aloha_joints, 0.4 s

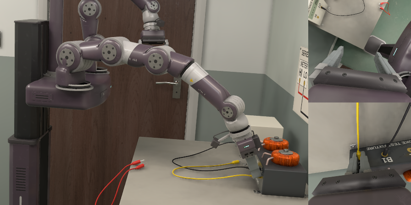R joints 19 78 4 42 15 33 -31, 686 -374 58, 42 1 -91, -2 100 0, 11. L joints 8 -10 4 134 27 49 81, 316 146 330, 14 -32 -94, -96 -29 -5, 94. Torso joints 820. Base. Camera 423 -1832 560, -5 98 -20, 100 6 6
[0.138, -0.177, 0.076, 2.347, 0.472, 0.847, 1.414, 1.00, 0.338, 1.361, 0.073, 0.728, 0.269, 0.583, -0.549, 0.11, 0.820, 0.000, 0.000, 0.000]

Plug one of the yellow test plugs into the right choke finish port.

[0.137, -0.175, 0.077, 2.346, 0.472, 0.846, 1.414, 1.00, 0.339, 1.362, 0.072, 0.727, 0.268, 0.586, -0.548, 0.32, 0.820, 0.000, 0.000, 0.000]
